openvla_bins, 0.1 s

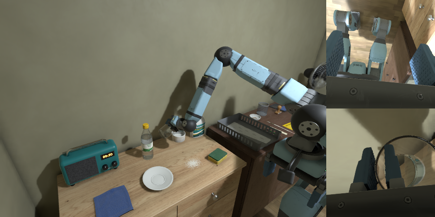R 39 87 1100, -59 -1 81, 64 60 47, 14. L 312 185 441, 2 90 43, -51 -36 78, 94. Camera 694, -2 -90 -43

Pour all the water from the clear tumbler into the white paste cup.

132 127 131 125 122 137 0 128 128 128 128 128 128 255
